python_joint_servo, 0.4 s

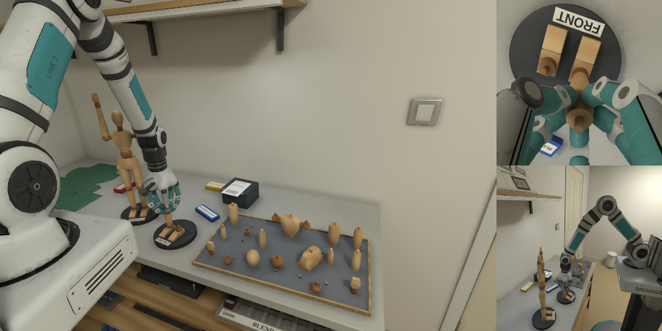R joints -11 38 115 -1 27 -28, 519 85 109, 0 -1 -100, 77 64 -1, 19, tips 0 -17 146, 17 -5 147, 11 14 146, -11 15 146, -16 -6 147. Torso joints 801. Camera -141 -408 600, 88 26 -41, 26 -96 -4
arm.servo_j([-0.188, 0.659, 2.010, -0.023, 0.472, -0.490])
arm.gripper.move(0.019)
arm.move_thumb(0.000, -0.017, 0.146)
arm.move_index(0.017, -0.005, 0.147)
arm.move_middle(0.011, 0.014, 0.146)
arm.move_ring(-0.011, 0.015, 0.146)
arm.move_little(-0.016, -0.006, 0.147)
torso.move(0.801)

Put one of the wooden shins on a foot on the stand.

arm.servo_j([-0.188, 0.658, 2.010, -0.023, 0.474, -0.490])
arm.gripper.move(0.032)
arm.move_thumb(0.000, -0.025, 0.146)
arm.move_index(0.024, -0.008, 0.146)
arm.move_middle(0.015, 0.020, 0.146)
arm.move_ring(-0.015, 0.021, 0.145)
arm.move_little(-0.024, -0.008, 0.146)
